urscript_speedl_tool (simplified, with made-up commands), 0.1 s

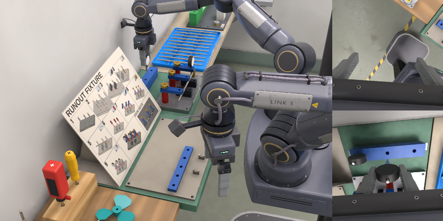R -117 837 1482, 0 100 0, 30 0 95, 43. L 82 665 667, 0 100 0, -15 0 99, 110. Base. Camera 1775, -2 59 80, 100 4 0

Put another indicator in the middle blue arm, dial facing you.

right: speedl(in_tool([-0.203, 0.000, -0.091, 0.00, 0.00, 0.00]), a=5)
right: rq_move(179)
left: speedl(in_tool([-0.004, 0.000, -0.001, 0.00, 0.00, 0.00]), a=5)
left: rq_move(0)
set_base([0.000, 0.000, 0.00])
